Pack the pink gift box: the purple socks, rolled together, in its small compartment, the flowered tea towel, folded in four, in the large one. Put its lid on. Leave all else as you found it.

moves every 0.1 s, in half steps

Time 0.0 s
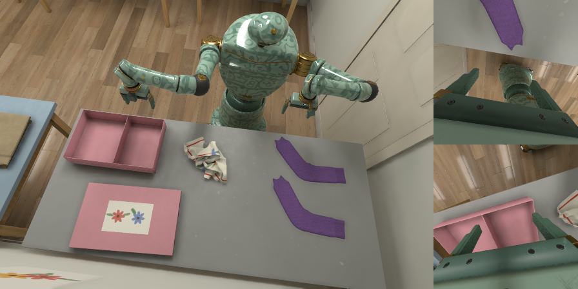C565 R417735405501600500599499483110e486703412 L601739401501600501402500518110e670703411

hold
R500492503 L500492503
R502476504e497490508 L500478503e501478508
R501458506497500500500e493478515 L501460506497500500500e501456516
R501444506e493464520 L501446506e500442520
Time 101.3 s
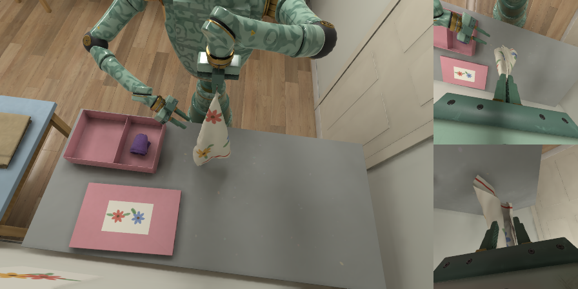C565 R475724375579553471535499594032e382680441 L502648361500600500600500493003e569612379

R552526517494492485500
R532516511
R512504504
hold
hold
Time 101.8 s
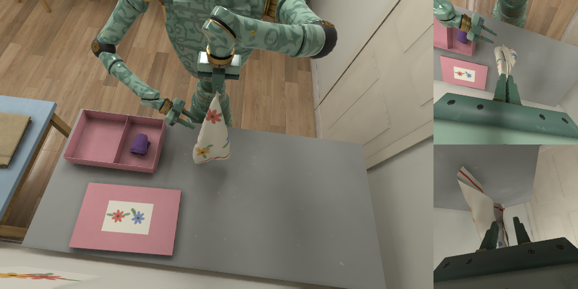C565 R482728377584547472532500595032e386685442 L502648361500600500600500493003e569612379

hold
hold
hold
hold
hold
hold
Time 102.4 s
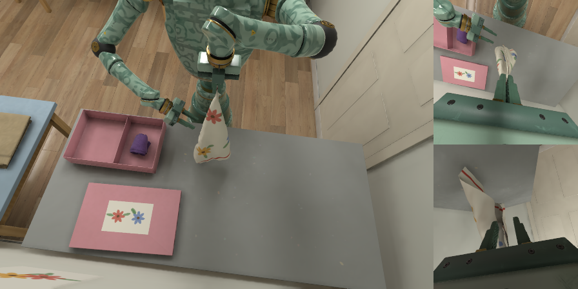C565 R482728377584547472532500595032e386685442 L502648361500600500600500493003e569612379

hold
R524510491500506500500
R546522480500512500497
R557526475500514500500
R550526478500514500500
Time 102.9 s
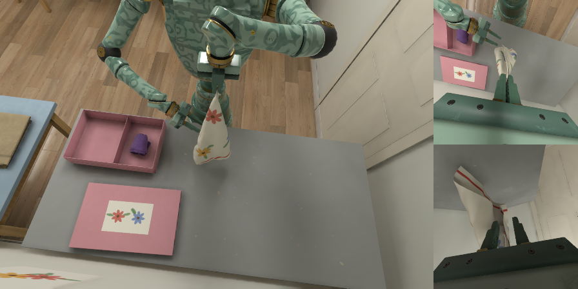C565 R489731374582547467537500593029e392690439 L502648361500600500600500493003e569612379

R547524481
R546524480
R542524482
R536520482500502500496
R526514489
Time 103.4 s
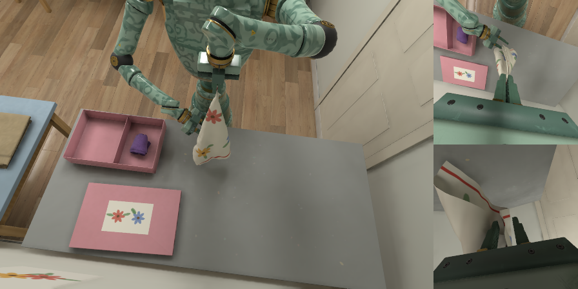C565 R500738369581547464541500591025e404695435 L502648361500600500600500493003e569612379

R514508495500500500487
hold
R500500500500500500488
hold
hold
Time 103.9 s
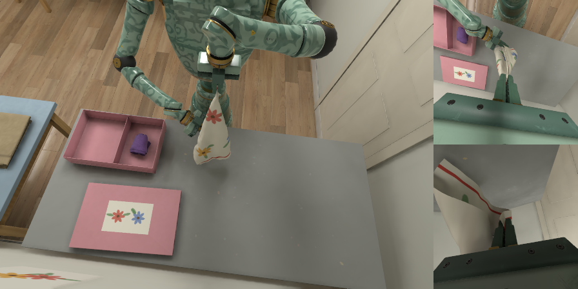C565 R502739368581547464541500591002e406696434 L502648361500600500600500493003e569612379

hold
hold
hold
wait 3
R492488504502498504500 L505498504499462502500
R483478509501498508500 L510498507498422503500
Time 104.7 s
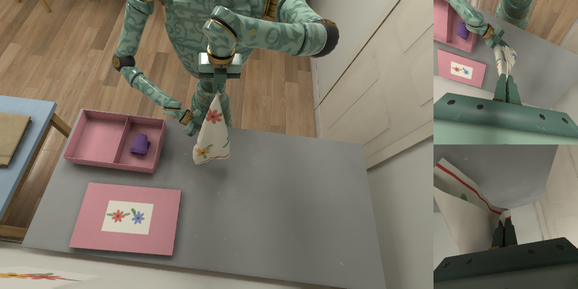C565 R501737368580549465540500592002e405696434 L503648361500600499599500511003e570611379

R477474513503498510500 L517500511498404503500
R473476515504496511500 L519500512498404503500
R469478517506496512500 L520500513499404502500
R464480520505494514500 L523500515497404500500
R459482524506494515500 L527502518497404500500
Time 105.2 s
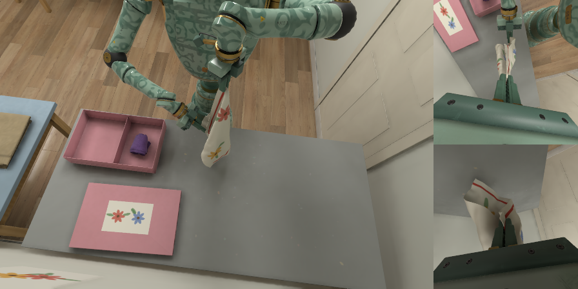C565 R493732373575558470537500593002e397691434 L508649364500600496555503583003e577601385

R454482528508494519500 L531502519497404500500
R451482531508492519500 L534504521498404499500
R451482531508492519500 L539506522498404499500
R451480531510492520500 L539508525498404499500
R453474532510492523500 L539510525498404499500
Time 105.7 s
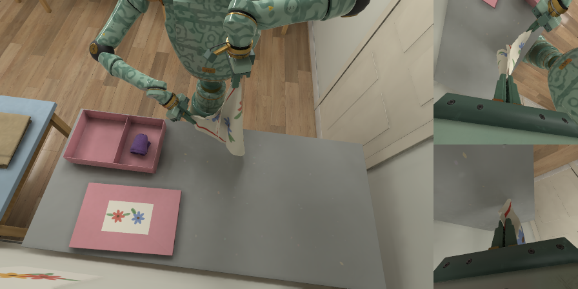C565 R480727380565573479532499595002e387682434 L518650370505600495472506596003e583590393

R452466534510490523500 L542512524500404497500
R449460534511490526500 L543514526500404497500
R449452534512490527500 L545518527501402498500
R453444535512490527500 L545520527501402498500e525488524
R463438535512490527500 L549524528501404496500e535506514
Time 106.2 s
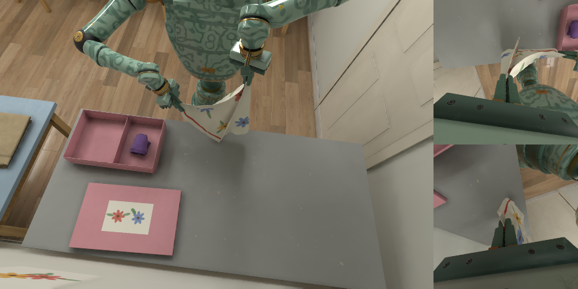C565 R468714389549587490525497597002e380668431 L529655377510600501408509539003e588583402

R475434533512490527500 L553528530501404496500e544520508
R486426532514488531500 L556534532502404497500e554530508
R496420532516486535500 L559538535504404498500e562538512
R502410534516486538500 L563548536504404498500e572550515
R506402535516486538500 L568554537504402498500e579558522
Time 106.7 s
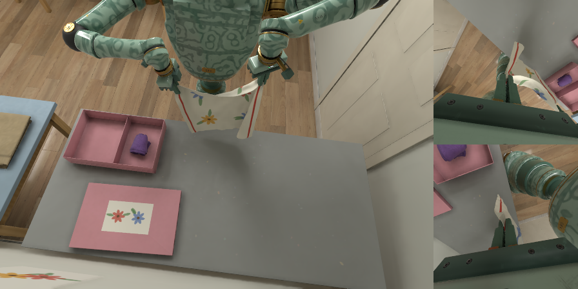C565 R465693397523597505517491598002e383650416 L544666385507599511411512455003e604591405

R513390535518486539500 L572560540504402498500e586570533
R516392535518488536500 L570560541504410498500
R515428524512492524500 L545540527503442500500
R506472512
R498496503 L497500500
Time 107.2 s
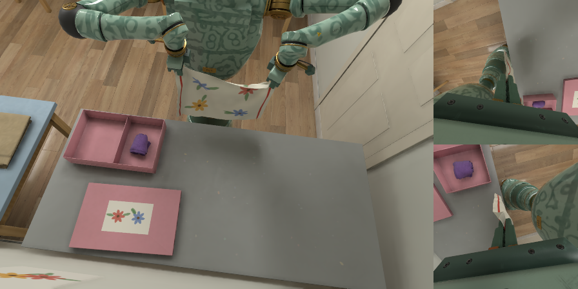C565 R469676403502599516513484598002e396626404 L556676392501599515446513417003e619604413

hold
hold
hold
R504498501
R504496501 L503500500
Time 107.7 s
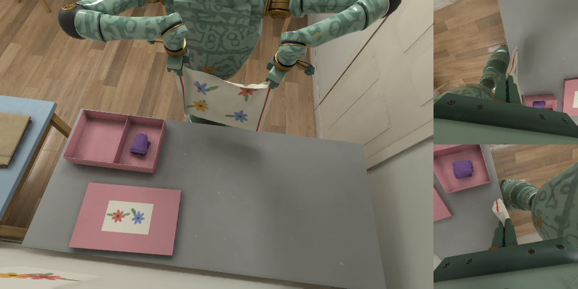C565 R469676403502599516513484598002e396626404 L556676392501599515445513417003e619604413

hold
hold
hold
hold
L499498502
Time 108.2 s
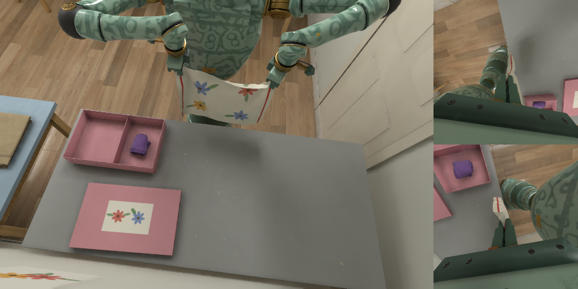C565 R469676403502599516513484598002e397625404 L556676392501599515445513417003e619604413

hold
hold
hold
hold
hold
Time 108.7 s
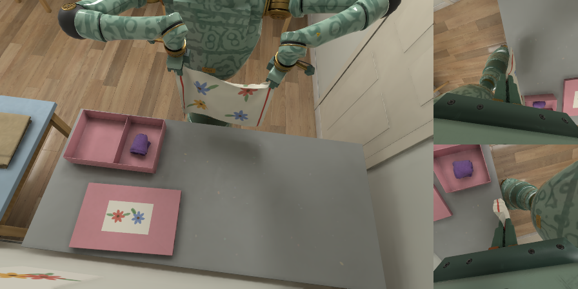C565 R469676403502599516513484598002e397625404 L556676392501599515445513417003e619604413

hold
hold
hold
hold
hold
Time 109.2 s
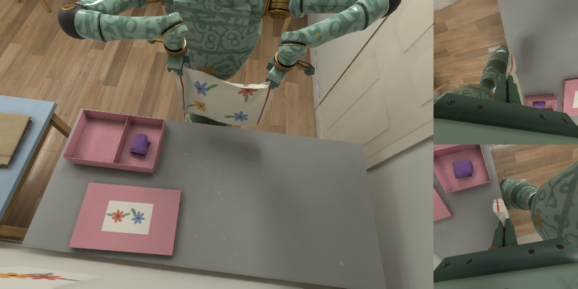C565 R469676403502599516513484598002e397625404 L556676392501599515445513417003e619604413

hold
hold
hold
hold
hold
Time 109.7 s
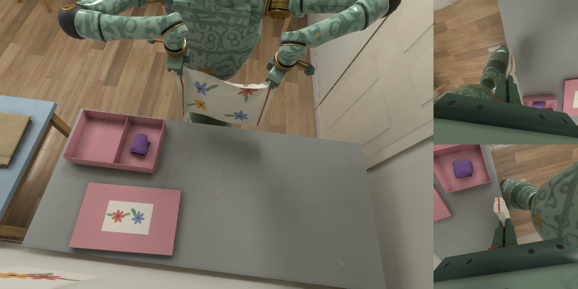C565 R469676403502599516513484598002e397625404 L556676392501599515445513417003e619604413

hold
hold
hold
hold
hold
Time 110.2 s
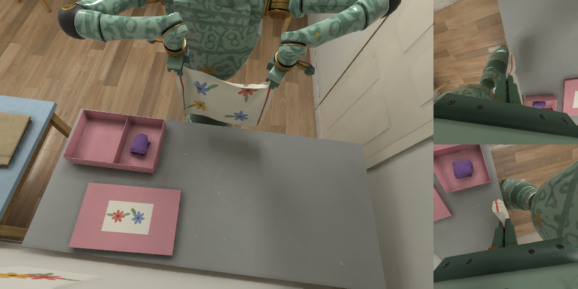C565 R469676403502599516513484598002e397625404 L556676392501599515445513417003e619604413

hold
hold
hold
hold
hold
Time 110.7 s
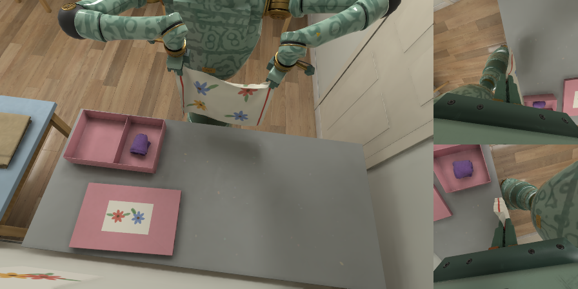C565 R469676403502599516513484598002e397625404 L556676392501599515445513417003e619604413

hold
hold
R499520502500498510500 L502520501
R497542500500498520500 L503540500497498500500
R498552499499496524500 L504550498e507534488
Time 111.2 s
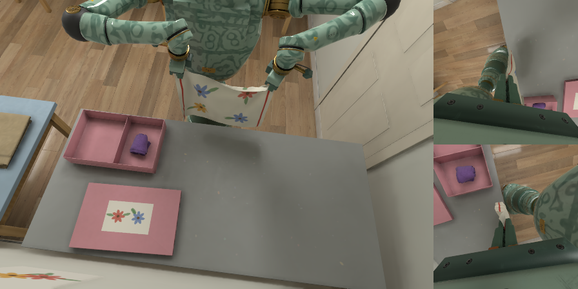C565 R468681403493598516513485598002e400625401 L556681392501599514446513417003e619606412

R498550499499496524500 L504548498496500499500e510540487
R497548500499496524500 L503548500496500499500
R496548499497498523500 L503548500494500501500
R496550499497498523500 L503548500e508536493
R498546499499496522500 L503546500496500502500e505540494
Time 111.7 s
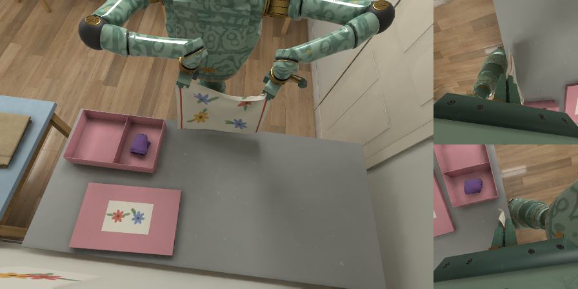C565 R468695403471595515513489599002e412628396 L557694391501599512445510417003e621615409

R500528500500496513500 L503528500e502528497
L502510501e500512500
L499498502e503504502
hold
hold
